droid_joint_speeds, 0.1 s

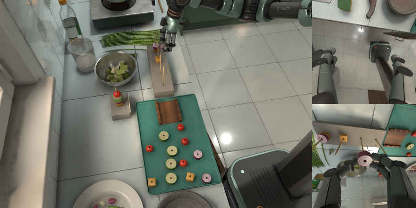R joints 24 55 85 59 -94 -96, 544 -526 220, 30 9 -95, -7 100 7, 27, tips 0 -21 145, 12 24 146, -12 21 146. L joints -21 136 122 -59 49 -61, 411 361 278, 0 0 -100, 0 -100 0, 126, tips 0 75 145, 12 -74 147, -12 -74 147. Torso joints 775. Base. Camera 768 300 1014, -12 -55 -82, -97 25 -3

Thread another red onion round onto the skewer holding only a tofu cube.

[0.39, 0.03, -0.73, -0.19, 0.04, -0.15, 0.91, 0.000, 0.000, 0.000, 0.000, 0.000, 0.000, 0.000, 0.000, 0.000, 0.00, 0.00, 0.00, 0.00, 0.00, 0.00, 0.00, 0.000, 0.000, 0.000, 0.000, 0.000, 0.000, 0.000, 0.000, 0.000, 0.000, 0.000, 0.000, 0.00]
